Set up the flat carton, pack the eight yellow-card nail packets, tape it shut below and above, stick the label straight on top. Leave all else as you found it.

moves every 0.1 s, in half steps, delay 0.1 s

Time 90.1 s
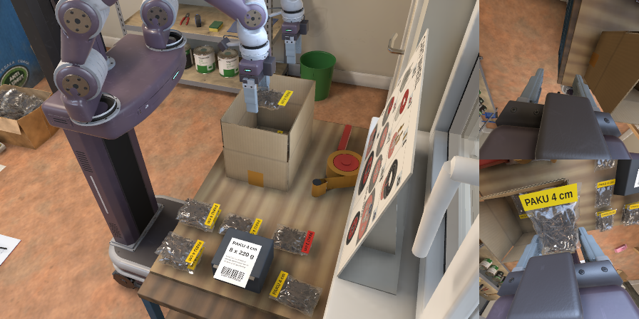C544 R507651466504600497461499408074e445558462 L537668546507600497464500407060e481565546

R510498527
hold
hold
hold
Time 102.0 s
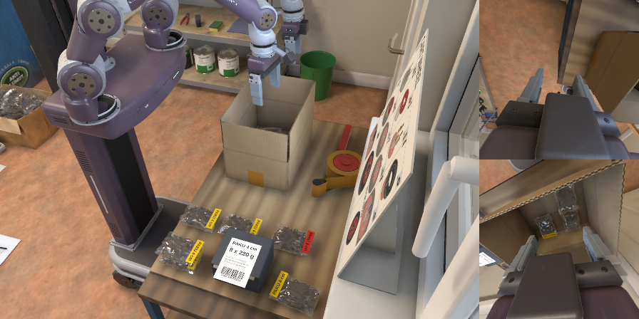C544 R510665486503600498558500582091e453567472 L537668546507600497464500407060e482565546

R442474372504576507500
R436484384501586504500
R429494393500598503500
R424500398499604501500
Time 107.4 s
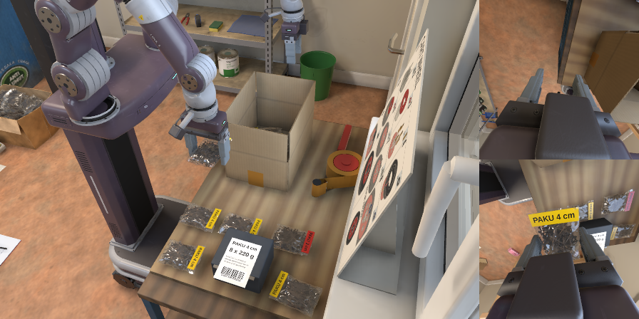C544 R475664428499600500595501470075e433554445 L537668546507600497464500407060e482565546

R563480592501402499500
R566492595501402499500
R567498597503402500500
R566500598503402500500
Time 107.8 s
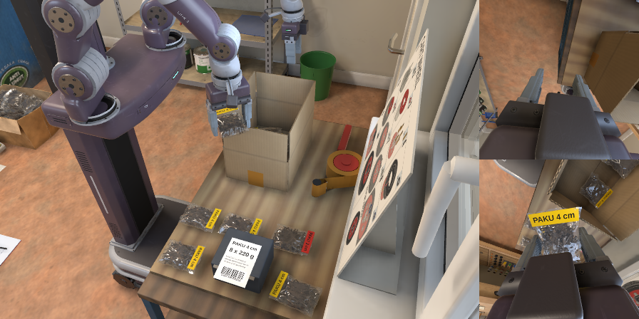C544 R488660448498600499591502541075e438555453 L537668546507600497464500407060e482565546

R559502602503408497500
R550504599503420497500
R529500564501452499500
R510498524501482499500
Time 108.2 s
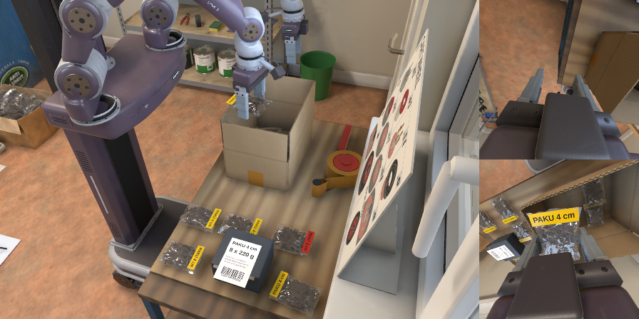C544 R501661469498600499546502589075e447561463 L537668546507600497464500407060e482565546

hold
hold
hold
hold
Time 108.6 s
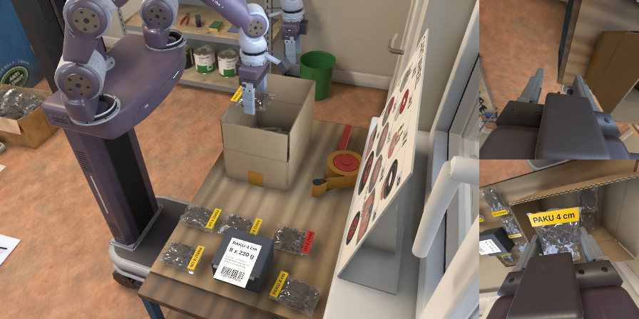C544 R502661472498600500539501592075e448562464 L537668546507600497464500407060e482565546

R494550503
R491602503
R490624501
R490620501
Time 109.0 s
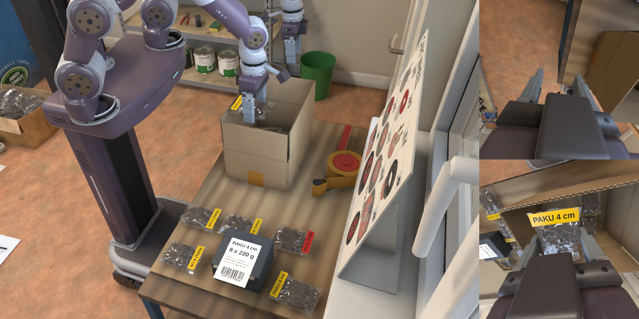C544 R502672472498600499539501592075e453567465 L537668546507600497464500407060e482565546

R489616503
R490612501
R492610500
R492602500
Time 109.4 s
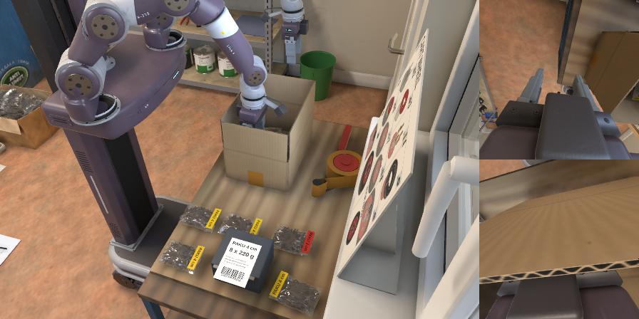C544 R500698473498600499539502592075e463582467 L537668546507600497464500407060e482565546

R493582501
R496558501501498499515
R496530499
hold
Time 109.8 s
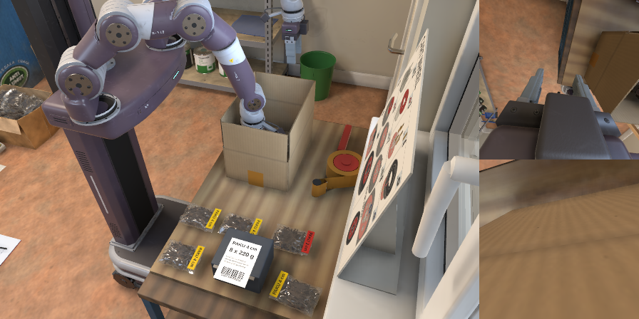C544 R499716473498600500538501592080e469596468 L537668546507600497464500407060e482565546

hold
hold
hold
R500448500
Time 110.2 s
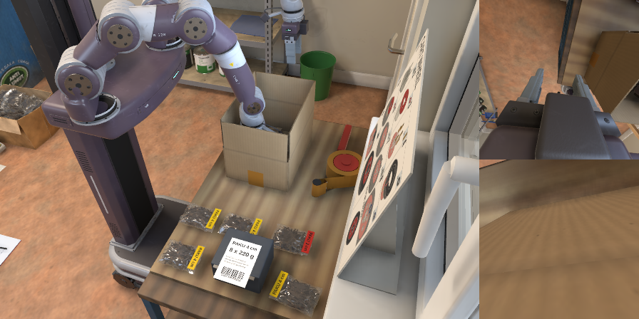C544 R499718473498600500538501592090e470597468 L537668546507600497464500407060e482565546

R501396499
R503374497
R503374497
R506370500
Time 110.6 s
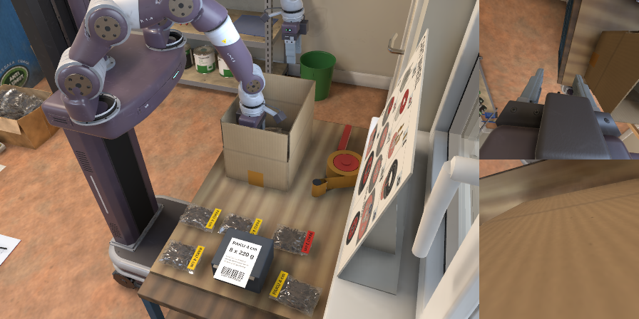C544 R500697473499600500538500592090e464584467 L537668546507600497464500407060e482565546

R507366501499500501500
R508364503499502499500
R507368496499506499500
R507394470500524500500
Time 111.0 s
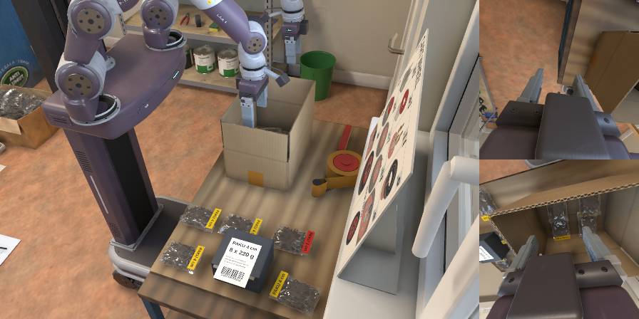C544 R503666473500600499540500592090e449563465 L537668546507600497464500407060e482565546

R509430438501546499500
R511468402501572499500
R509498378501590499503
R509510367503598497500
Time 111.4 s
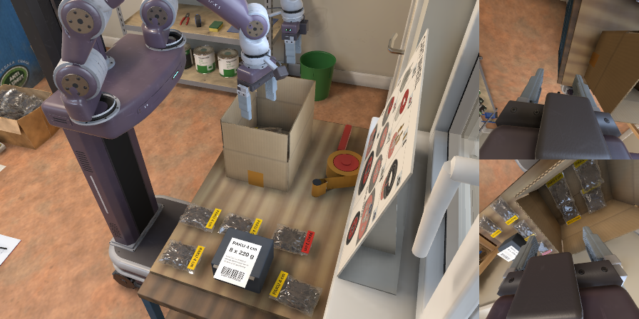C544 R505657454501600500578499562093e447560456 L537668546507600497464500407060e482565546

R510512364501600496500
R509516367501600496500
R509522370501600496500
R509534373501600493500
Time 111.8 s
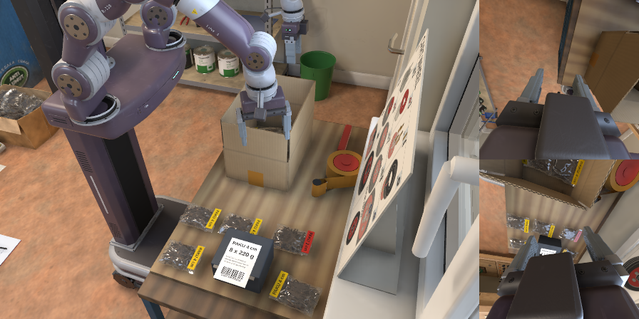C544 R508660430504600501600496502093e449563446 L537668546507600497464500407060e482565546

R511546380503600492500
R511560386504600490500
R511570391503598489500
R511576394504598487500
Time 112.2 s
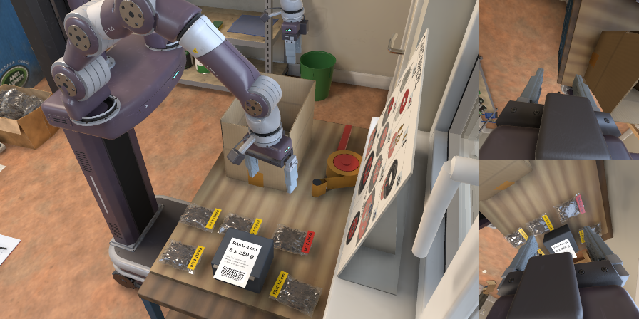C544 R511672405509600499574493434093e454572432 L537668546507600497464500407060e482565546

R511576394504598487500
R511576394504598487500
R511578394504598487500
R509578393504598487500
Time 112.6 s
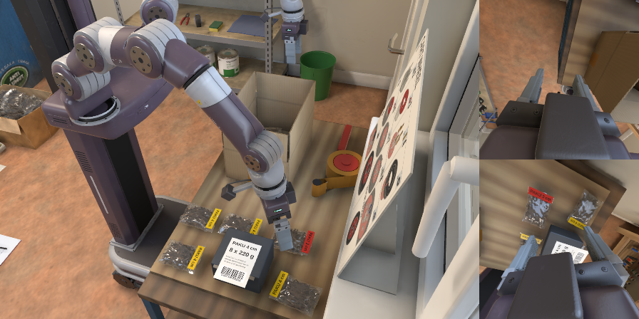C544 R514688382515599495510493401093e458588419 L537668546507600497464500407060e481565546

R508572400504592487500
R503546438501558490500
R502516479499522496500
hold
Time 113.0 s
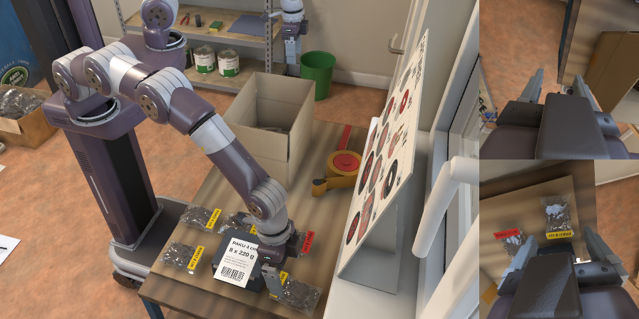C544 R515701365516598489458497409093e460607409 L537668545507600498464500407060e481565546

hold
hold
hold
R513526493500504500500
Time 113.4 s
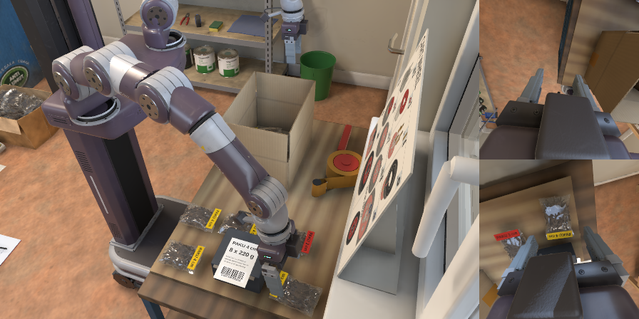C544 R515701366516598488458496409093e460607409 L537668546507600497464500407060e481565546

R526552489501506499500
R526564489501506499500
R518562490
R509554494499502499500
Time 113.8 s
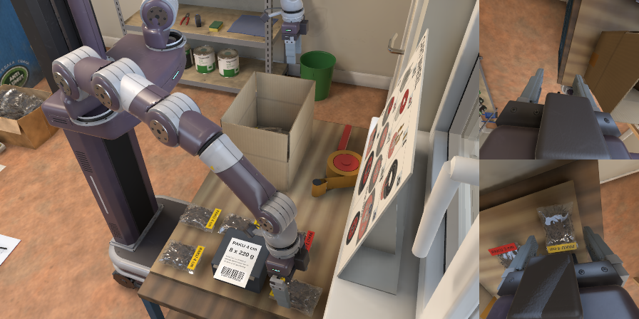C544 R520712363516598489454497411093e462621408 L537668546507600497464500407060e482565546

R504544499
R500524500
R499508501
hold
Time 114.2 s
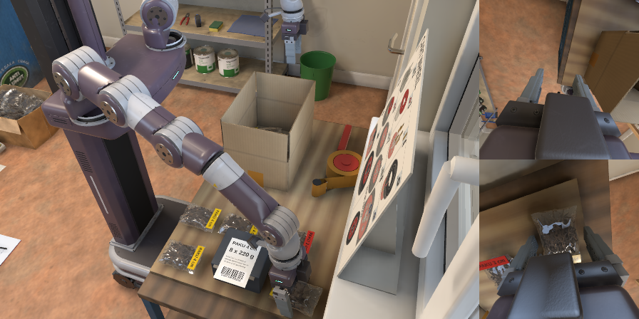C544 R521719362516598488454497411093e461637409 L537668546507600497464500407060e481565546

R497498503500500500492
hold
hold
R499496501499500499492
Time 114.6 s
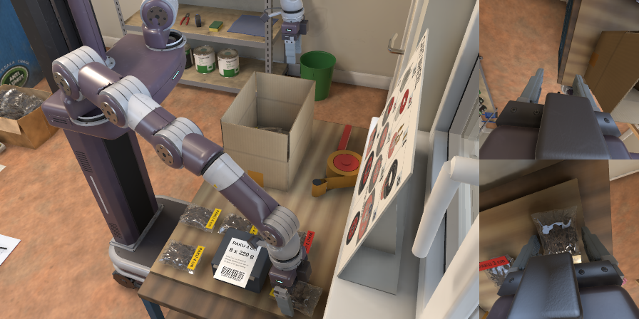C544 R521720363516598488454497411085e461638409 L537668546507600497464500407060e481565546

hold
R496498501500500500492
hold
hold
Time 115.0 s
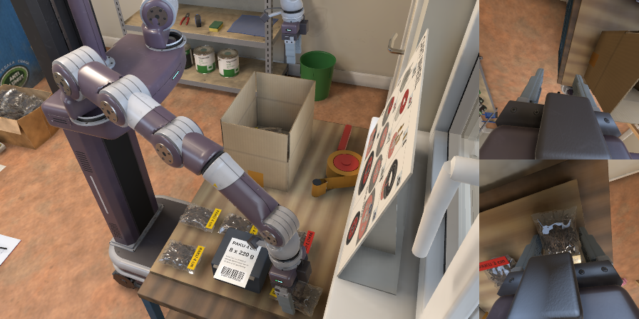C544 R521720363516598488454497411075e461637409 L537668546507600497464500407060e481565546

hold
R497498503500500500492
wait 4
R496498504
hold
hold
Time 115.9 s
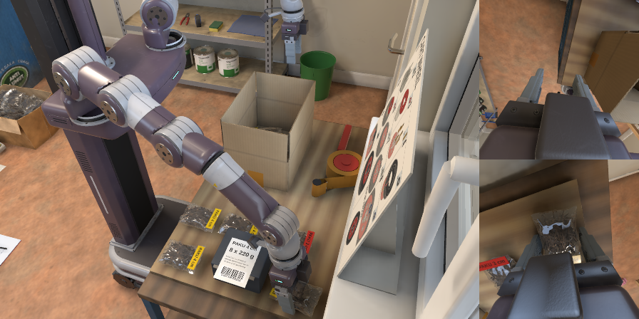C544 R521720363516598488454497411075e461637409 L537668546507600497464500407060e482565546

hold
R490460507e507420493
R481420515
R481394535501498499500
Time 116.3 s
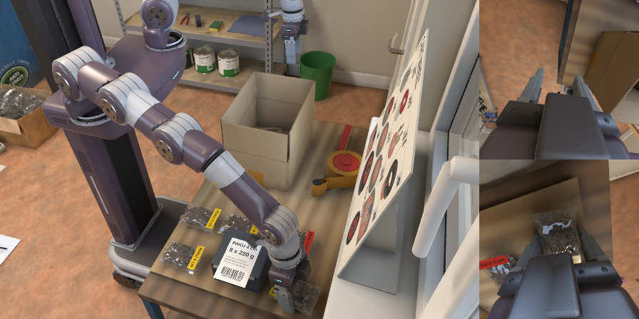C544 R521718363516598488454497411075e462630408 L537668545507600498464500407060e481565546

R485394565
R494392588503498503500
R496392602506496503500
R498394609506496503500
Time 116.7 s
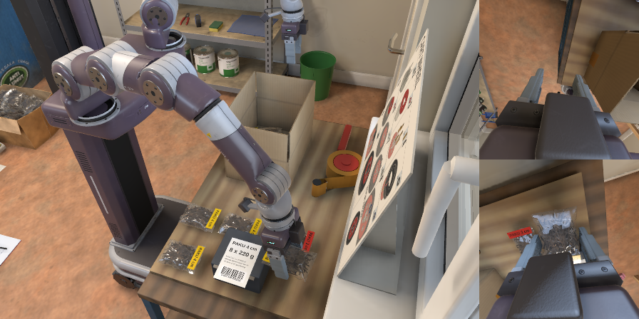C544 R518696375517598489455498411075e462598414 L537668546507600498464500407060e481565546

R499394610506496503500
R499394610506496503500
R498398612
R495412617504496501500
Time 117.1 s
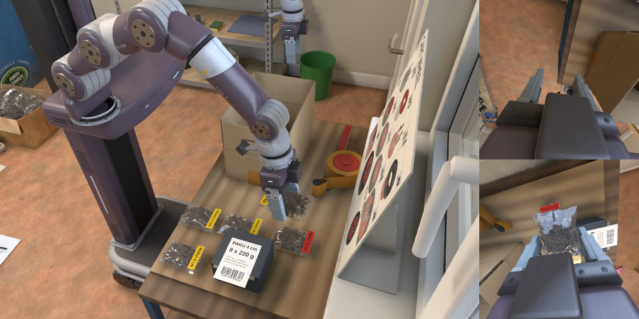C544 R518674398515599492457500410075e458577428 L537668546507600497464500407060e482565546

R492430623
R486452629501496499500
R482472636501496496500
R478488643501496496500
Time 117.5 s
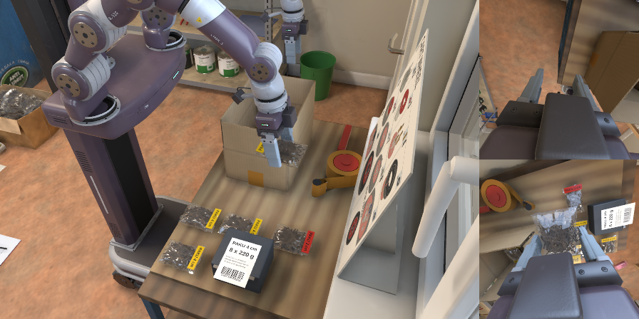C544 R516660424515599493460500409075e451563443 L537668546507600497464500407060e482565546

R476496647499496496500
R492504643
R513510636
R533520630501498499500
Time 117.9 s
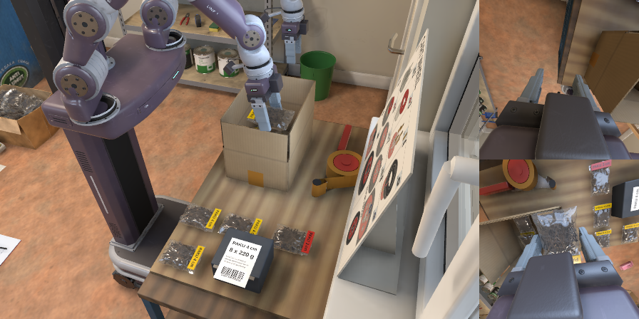C544 R513659455518598492461500408075e448559458 L537668546507600497464500407060e482565546

R547522628
R553522628
R551520623
R533514585
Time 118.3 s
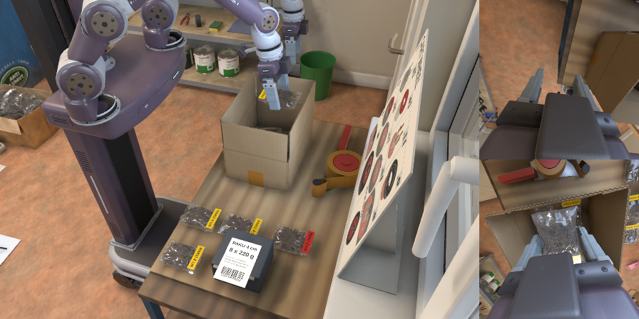C544 R522665482518598492462499408075e456568472 L538669546507600497464500407060e482565546

R512502535
hold
hold
hold
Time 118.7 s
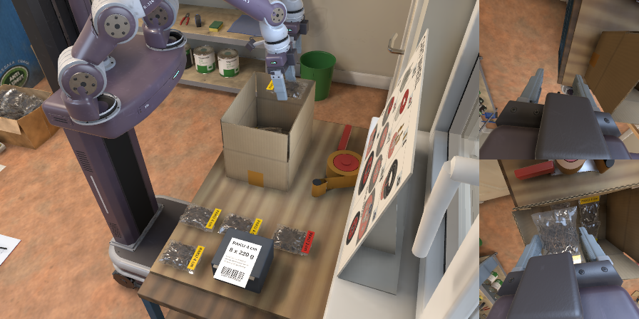C544 R526667493519598493462500407075e459573478 L537668546507600497464500407060e481565546

hold
hold
R500496497
hold
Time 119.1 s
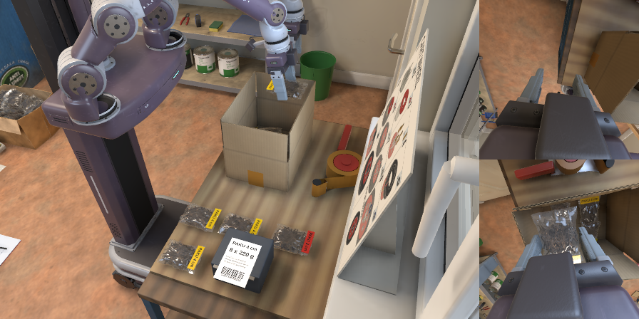C544 R526667493519598493462500407075e459573478 L537669546507600497464500407060e482565546

hold
hold
hold
R504548496
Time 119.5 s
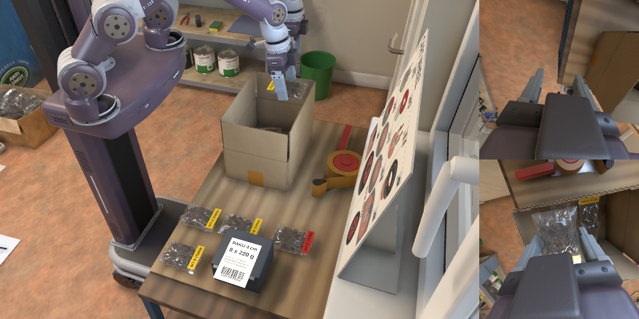C544 R527667493519598493462500407075e459574478 L537668546507600497464500407060e482565546

R510598493
R510618493500500500500
R506614494
R501608496
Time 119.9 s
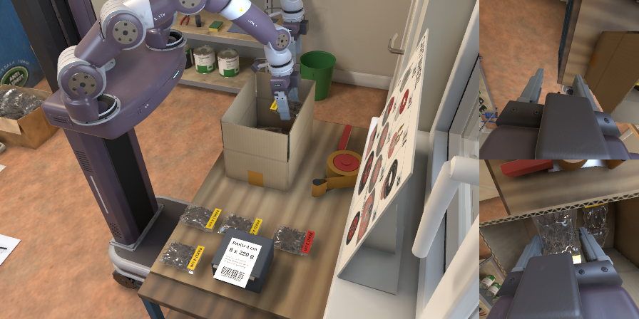C544 R529687492518598492462500407075e465584479 L538669546507600497464500407060e482565546

R500602497
R500582497
R499558499500500500515
R499528499
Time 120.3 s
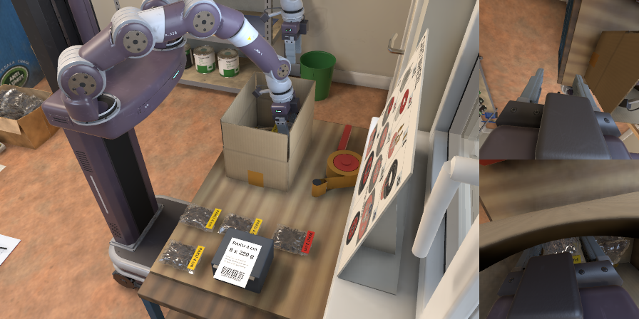C544 R529707491518598492462500407075e471600480 L537668546507600497464500407060e481565546

R499508499
hold
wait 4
R496498499
hold
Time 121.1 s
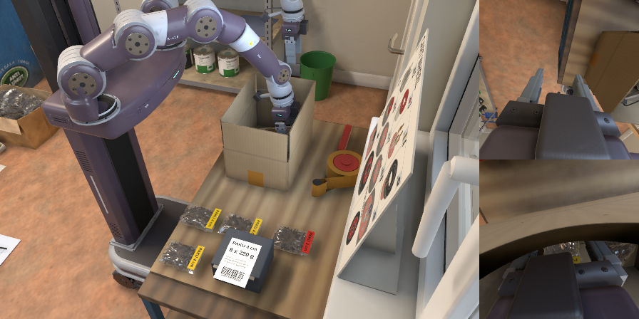C544 R529709491518598492462500407090e472603481 L537668546507600497464500407060e482565546

hold
hold
R496446499
R494394500
R492372500
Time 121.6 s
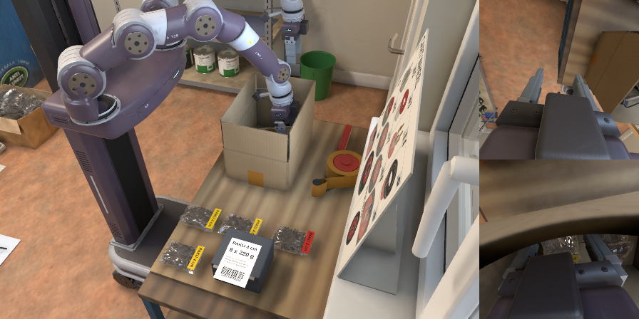C544 R529705491518598492462500407090e471599480 L538669546507600497464500407060e482565546

R490372501
R486374497
R479384487503500503500
R459410450503500509500
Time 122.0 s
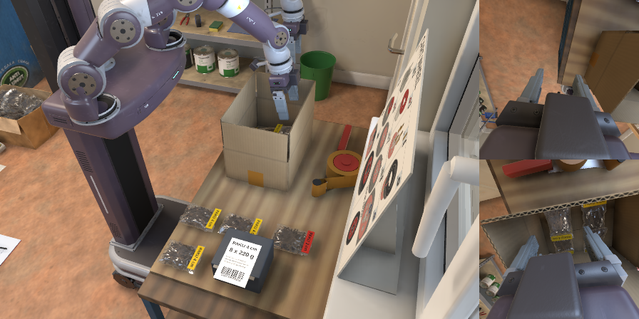C544 R528678491519598492462500407090e463580478 L537668546507600497464500407060e482565546

R441432412506502514500
R432452388507502518500
R430464378507500518500
R429476374506500517500
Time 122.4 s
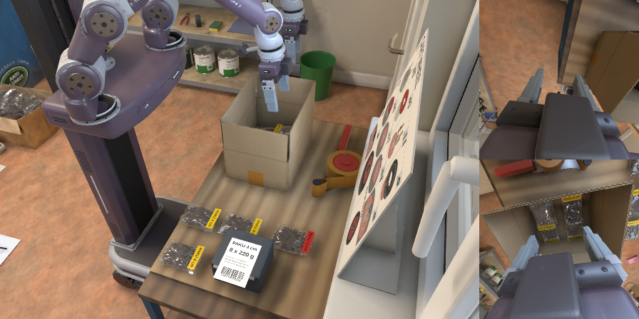C544 R517663475511599497462501408090e455566467 L537668546507600497464500407060e482565546

R430484372504500513500
R433494372500502508500
R433502372500502506504
R437516379
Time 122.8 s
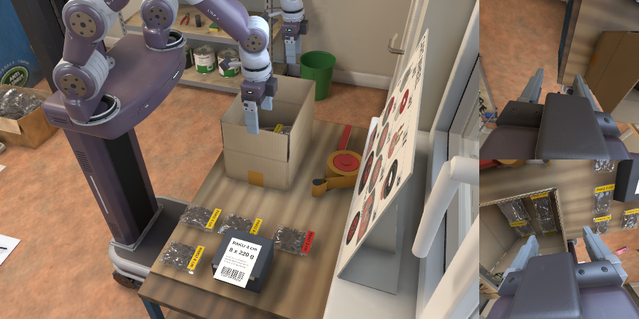C544 R503660449502600501462501408090e447559453 L537668546507600497464500407060e482565546

R441532392
R448558413
R455586435
R462606450499500501500
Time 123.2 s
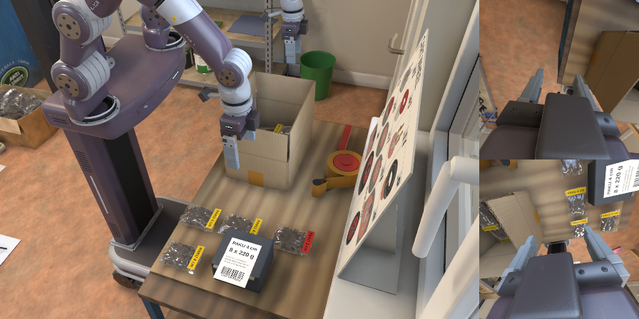C544 R492667426501600502461502408094e445560442 L537668546507600497464500407060e482565546

R465620462
R466624466
R466616469
R478572480
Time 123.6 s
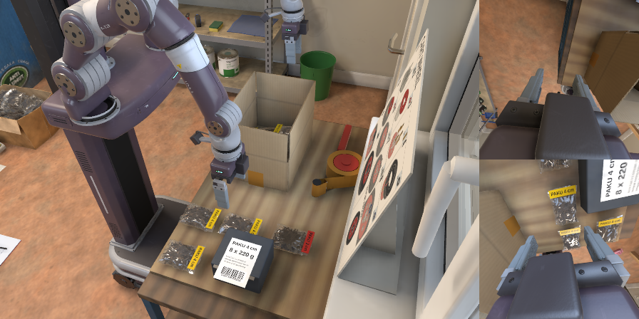C544 R484692417500600502461502408094e453574431 L537668546507600497464500407060e482565546

hold
hold
hold
hold
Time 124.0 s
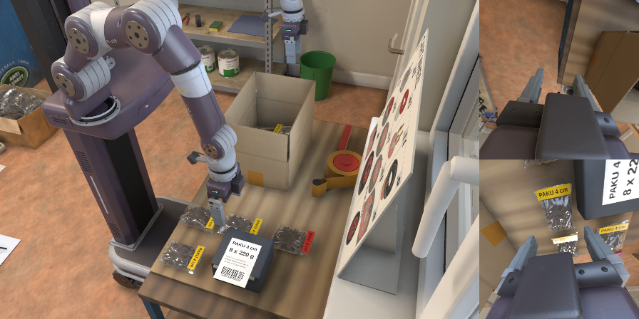C544 R482701415500600501461501408094e455580428 L537668546507600497464500407060e482565546

R499500499
hold
R499500499
R500500500
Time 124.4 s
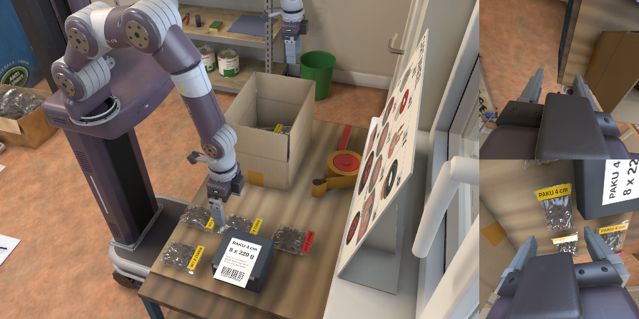C544 R482701415500600501461501408094e456580428 L537668546507600497464500407060e482565546

hold
hold
hold
R499542499500502500500e524534487 Le501504499
R499584499
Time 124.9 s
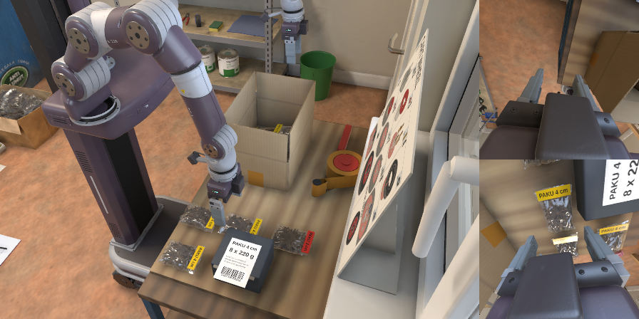C544 R482701415500600501461501408094e456580428 L537668546507600497464500407060e482565546

R499592499
R499574499
R497540500
R497512500
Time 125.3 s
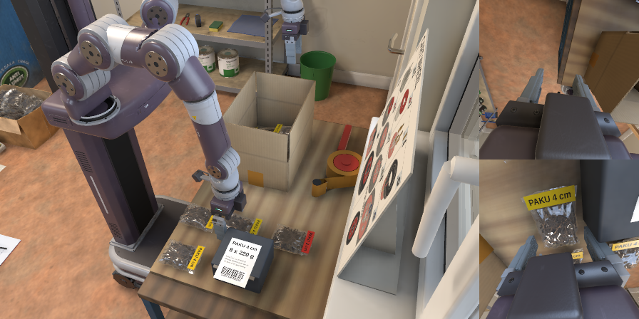C544 R482719414500600501461501408094e462595424 L538668546507600497464500407060e481565546

hold
R497498500500500500492
hold
R500498500500500500492
